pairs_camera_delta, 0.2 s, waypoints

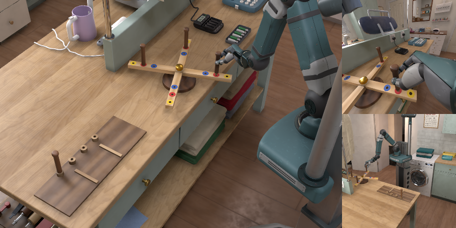R 192 -215 1928, -70 33 64, 27 -71 65, 4, tips 17 35 123, 17 62 125, 7 45 63. Camera 1358, 1 -71 -71

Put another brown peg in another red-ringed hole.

position x=+0 y=+4 z=+4 rotation rx=+0.0 ry=+0.1 rz=+0.1 grip=-4 thumb thumb_x=+2 thumb_y=+15 thumb_z=-6 index index_x=+2 index_y=-16 index_z=-5 middle middle_x=+0 middle_y=+0 middle_z=+0
